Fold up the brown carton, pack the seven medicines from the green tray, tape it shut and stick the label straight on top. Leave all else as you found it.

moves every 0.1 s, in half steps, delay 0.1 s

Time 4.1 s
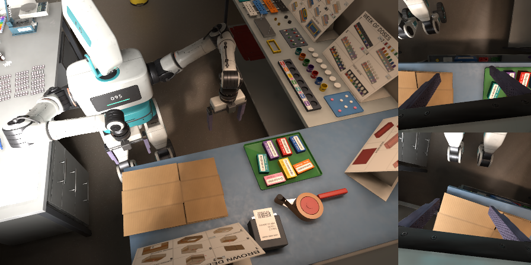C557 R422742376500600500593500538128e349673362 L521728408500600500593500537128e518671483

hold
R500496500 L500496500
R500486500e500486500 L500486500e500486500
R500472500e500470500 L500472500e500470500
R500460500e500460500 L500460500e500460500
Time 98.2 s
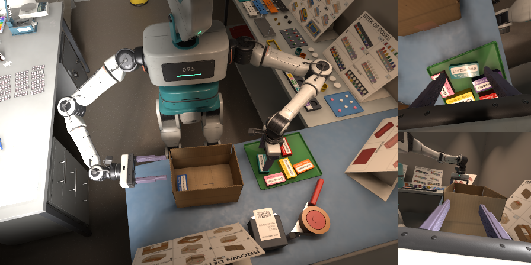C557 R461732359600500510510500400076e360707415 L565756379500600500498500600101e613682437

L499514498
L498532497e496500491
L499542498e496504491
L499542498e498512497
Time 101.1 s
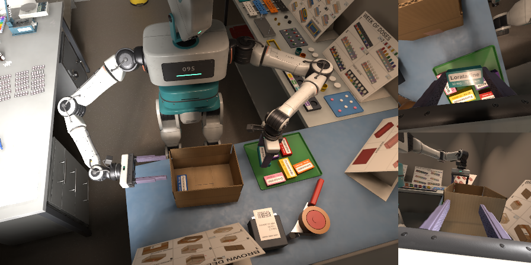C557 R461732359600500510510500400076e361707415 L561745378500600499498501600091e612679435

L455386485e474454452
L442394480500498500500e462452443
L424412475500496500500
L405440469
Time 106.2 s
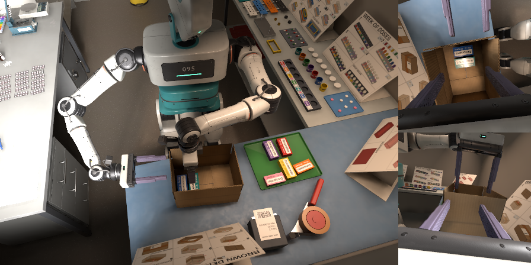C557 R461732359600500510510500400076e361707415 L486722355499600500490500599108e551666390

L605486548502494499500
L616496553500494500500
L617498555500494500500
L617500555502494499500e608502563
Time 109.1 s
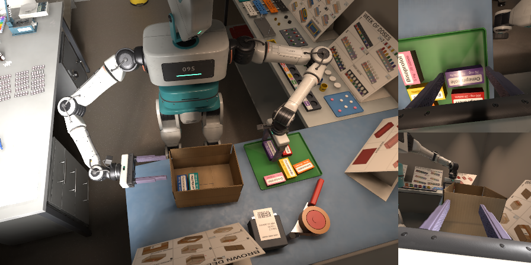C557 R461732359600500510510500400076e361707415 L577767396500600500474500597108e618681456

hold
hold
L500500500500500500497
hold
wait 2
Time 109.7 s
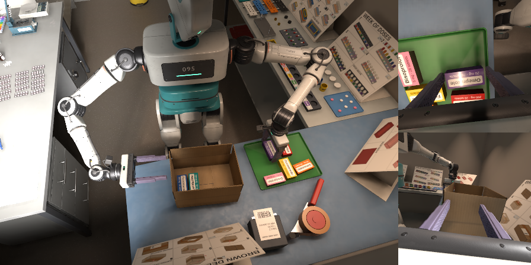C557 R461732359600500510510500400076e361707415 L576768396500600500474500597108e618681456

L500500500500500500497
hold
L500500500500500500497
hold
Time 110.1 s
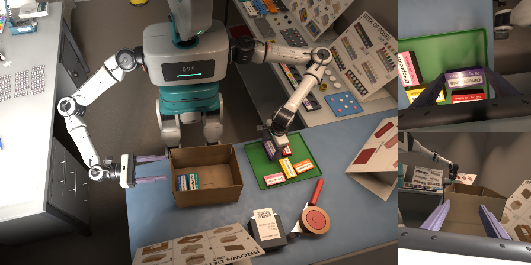C557 R461732359600500510510500400076e361707415 L576768396500600500474500597102e618681456

L500500500500500500497
hold
L500500500500500500497
hold
L500482500
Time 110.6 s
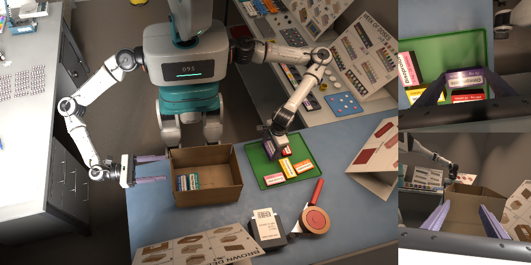C557 R461732359600500510510500400076e361707415 L576768396500600500474500597095e618681456

L500450500
L491420494
L475402486500502500500
L457394477500504500500
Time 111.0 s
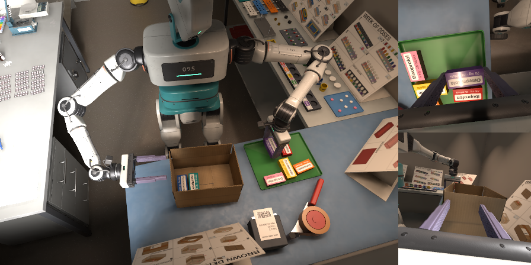C557 R461732359600500510510500400076e361707415 L576758396500600500474500597095e618680457

L438392468502506499500
L428394460502506499500e478470410
L424394458500506500500e467458405
L418402457500506500500
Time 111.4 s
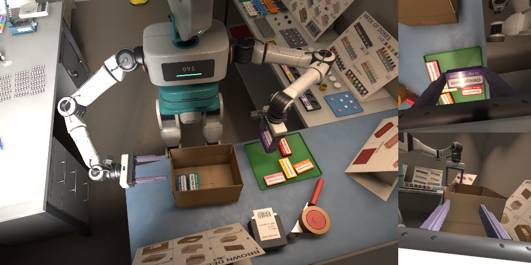C557 R461732359600500510510500400076e361707415 L563735389500600500478500598095e615675443

L409416451500506500500
L398442445501506502500
L387472440501506502500
L381492435500506500500
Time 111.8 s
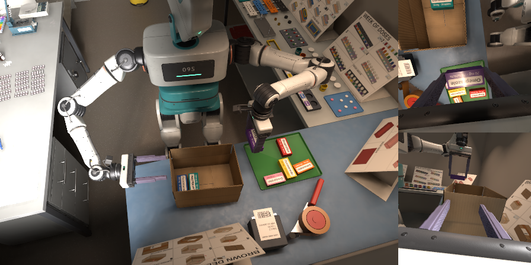C557 R461732359600500510510500400076e360707415 L544716379500600500482500598095e603666421

L378502435498506501500e402482413
L382508437498506501500
L391508440
L403506446498504501500
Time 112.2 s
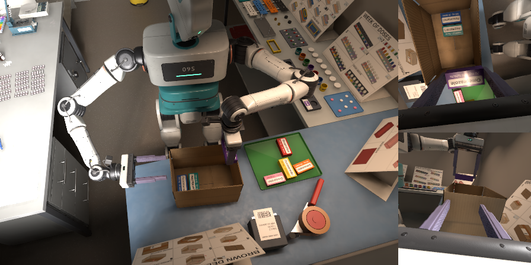C557 R461732359600500510510500400076e361707415 L517716366500600501487499599095e581662402

L419506455497504502500
L445506468496504501500
L477504485
L497500495498500501500
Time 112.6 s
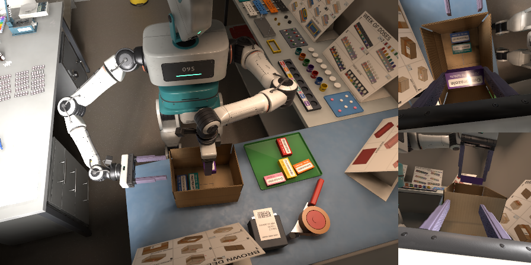C557 R461732359600500510510500400076e361707415 L500717356501600501489499599095e563662394

hold
hold
L500502500
hold
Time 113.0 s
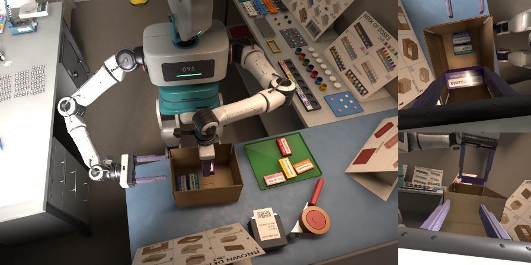C557 R461732359600500510510500400076e361707415 L499717356500600500489500599095e563662394

hold
L502502499
hold
hold
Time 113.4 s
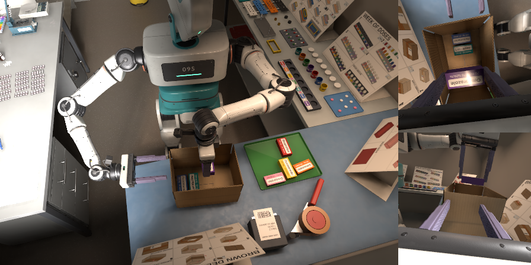C557 R461732359600500510510500400076e361707415 L499717356500600500489500599095e563662394

hold
L500522500
L500546500
L500562500
L500572500
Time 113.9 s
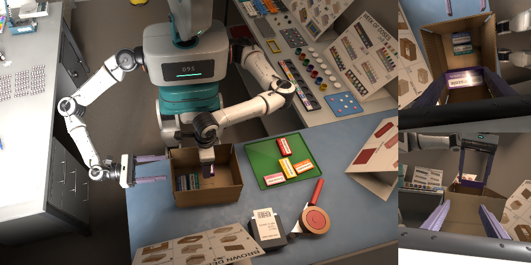C557 R461732359600500510510500400076e361707415 L499722356500600500489500599095e563664393

L500584500
L500590500
L500594500
L500594500
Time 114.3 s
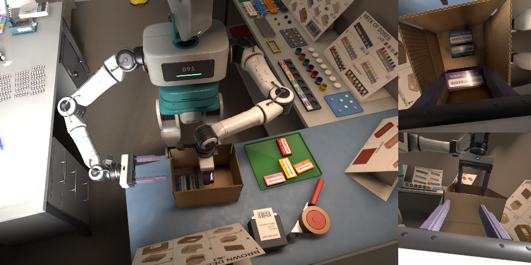C557 R461732359600500510510500400076e361707415 L499740356500600500489500599095e564673393

L500594500
L500592500
L500578500
L500556500
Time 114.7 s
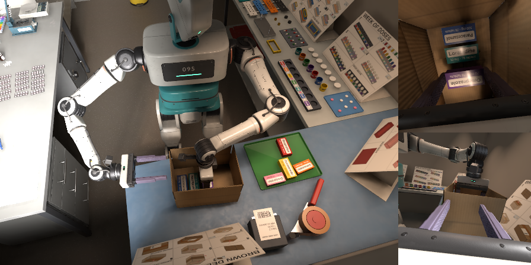C557 R461732359600500510510500400076e361707415 L499761356500600500489500599095e564684393

L500530500
hold
hold
hold
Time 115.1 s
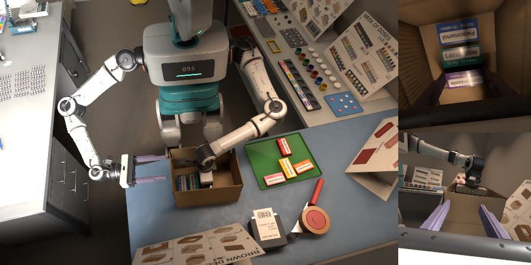C557 R461732359600500510510500400076e361707415 L499768356500600500489500599095e563688393

L500502500500500500512
hold
hold
hold
hold
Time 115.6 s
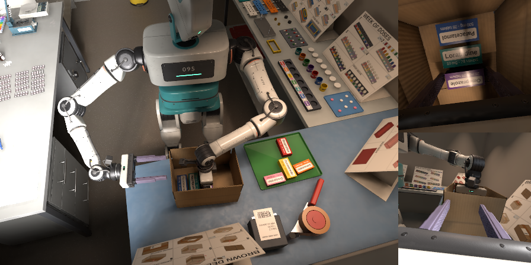C557 R461732359600500510510500400076e361707415 L499769356500600500489500599107e563688393

hold
L500482500
L500452500
L500422500
L500402500
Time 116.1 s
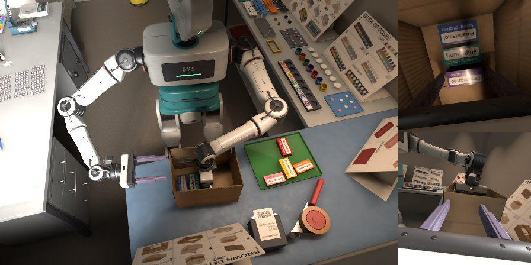C557 R461732359600500510510500400076e361707415 L499764356500600500489500599107e564685393

L500386500
L500376500
L503372500
L508372501e497430507
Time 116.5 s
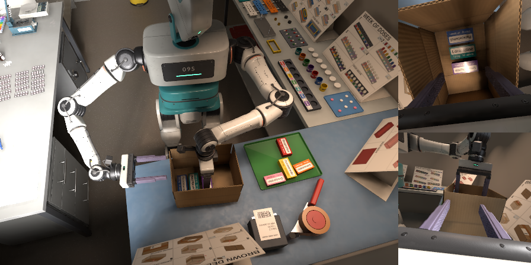C557 R461732359600500510510500400076e361707415 L499740356500600500489500599107e565674393

L536400506
L584450514500496500500
L621488522500494500500
L631496522500494500500
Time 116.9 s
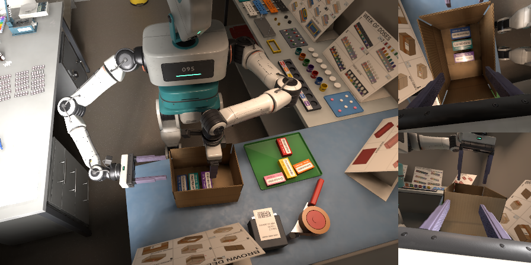C557 R461732359600500510510500400076e361707415 L508719357500600500488500599107e572663397

L629498524502494499500
L629500524502494499500
L628510522502494499500
L625526522502494499500
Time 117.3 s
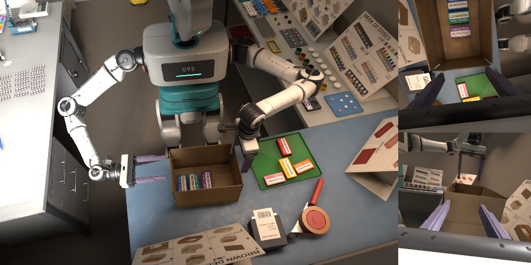C557 R461732359600500510510500400076e361707415 L537718362500600499484501599107e593666410

L618548522502494499500e560520575
L607568520502494499500e551524572
L600578517
L598584517502496499500
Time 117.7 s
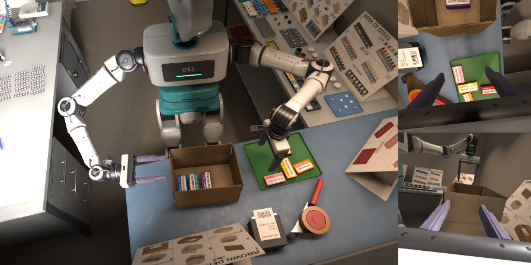C557 R461732359600500510510500400076e360708415 L563728366499600500479500598107e607671427

L595582516500494500500
L589578515499494498500
L575572513499494498500
L557564511
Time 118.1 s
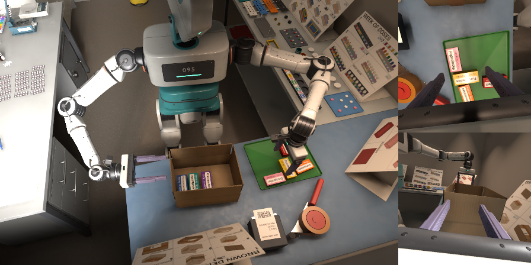C557 R461732359600500510510500400076e360708415 L583746370499600500476500597107e614678439

L536544506
L516520501
L503504500
hold
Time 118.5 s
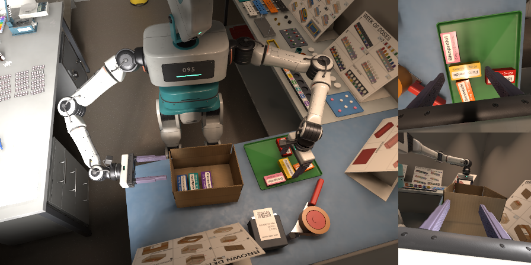C557 R461732359600500510510500400076e360708415 L592756371500600500474500597107e615680443

hold
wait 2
L499498498
L499496498
hold
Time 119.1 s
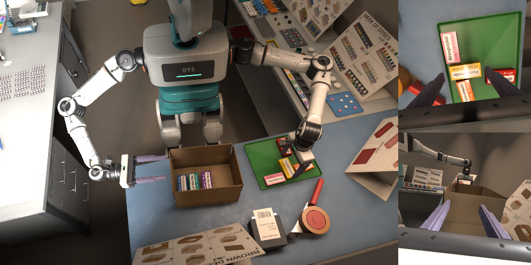C557 R461732359600500510510500400076e360708415 L592755371500600500474500597107e615680443

hold
hold
L498516501
L498532501
L500542503
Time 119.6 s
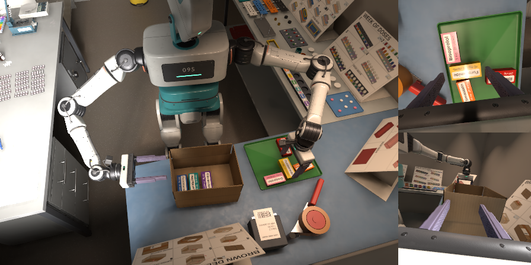C557 R461732359600500510510500400076e360708415 L592756371500600500474500597107e615680442

L501544502
L500540500
L499532498
L500518500
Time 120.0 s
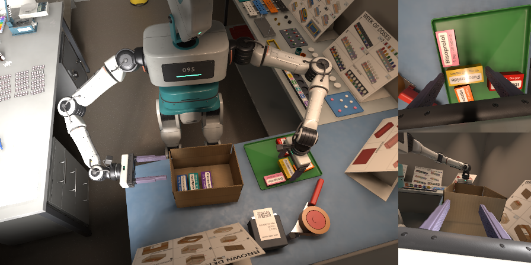C557 R461732359600500510510500400076e360708415 L592765371500600500474500597107e614683442

hold
hold
hold
L500500500500500500497
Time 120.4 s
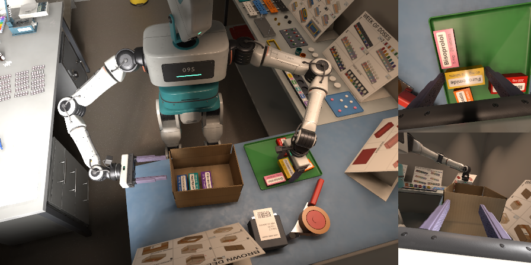C557 R461732359600500510510500400076e360708415 L592768371500600500474500597107e614684441

hold
hold
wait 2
L500500500500500500497
hold
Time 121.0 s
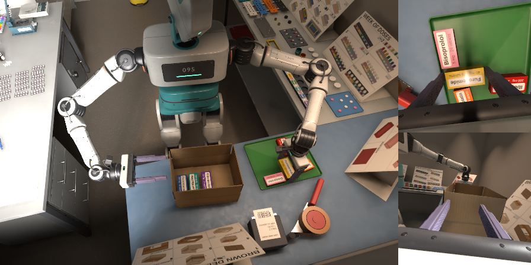C557 R461732359600500510510500400076e360708415 L592768371500600500474500597101e614684441

L500500500500500500497
hold
L500500500500500500497
hold
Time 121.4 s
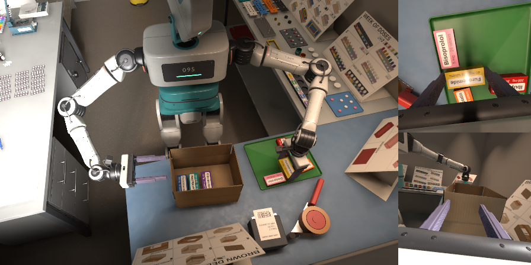C557 R461732359600500510510500400076e360708415 L592768371500600500474500597096e614684441

L500500500500500500497
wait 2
L500494500
L500470500
L496442498e502478503
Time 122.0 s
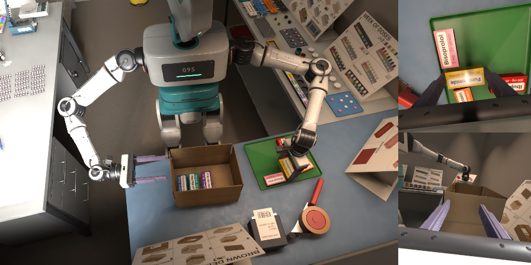C557 R461732359600500510510500400076e360708415 L592767372500600500474500597095e614684441

L483420497
L465410493500502500500
L442410487500504500500
L422410484502506499500
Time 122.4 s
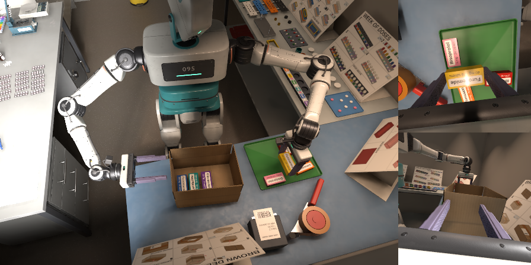C557 R461732359599500510510500401076e361707415 L587749370500600499475501597095e614679441

L412412484502506499500
L410414483501506502500
L410418483501506502500e467460443
L407420483500506500500e459456438
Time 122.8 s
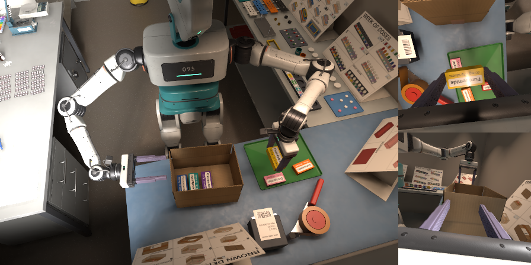C557 R461732359600500510510500400076e361707415 L567730367500600500480500598095e610674430

L400430480500506500500
L392444479501506502500
L386470478501506502500
L381490477500506500500
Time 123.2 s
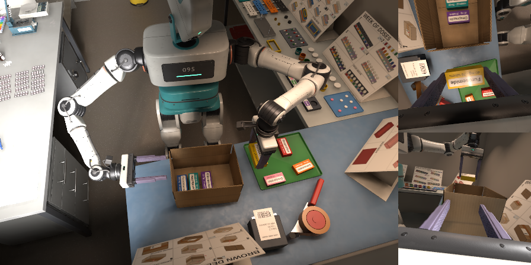C557 R461732359600500510510500400076e360707415 L545716363500600500484500599095e599665416

L386502478500506500500
L396504481498504501500
L412506484498504501500
L432504487498504501500
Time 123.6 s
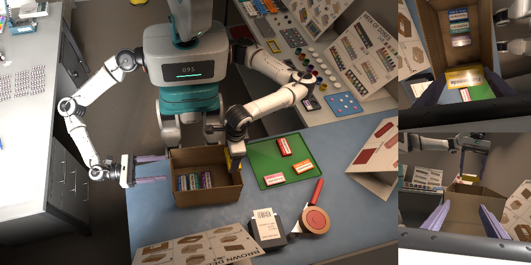C557 R461732359600500510510500400076e360707415 L521716359501600500488500599095e582663402

L463504492
L488502496
L500500500
hold
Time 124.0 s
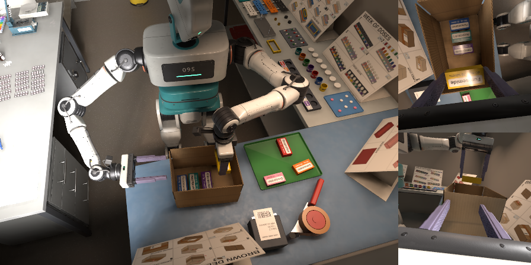C557 R461732359600500510510500400076e360707415 L514717357500600500489500599095e575663398

hold
hold
L500528500
L499556498500502500500
L502580499
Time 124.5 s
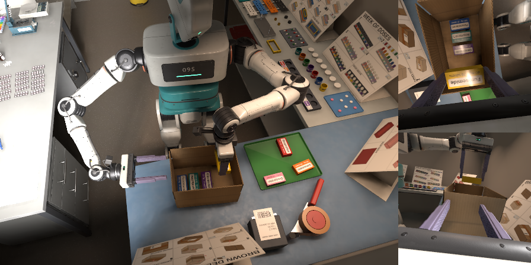C557 R461732359600500510510500400076e360707415 L514719357500600500489500599095e575664398

L502592499
L500604500e506546498
L500608500e504544499
L500612500
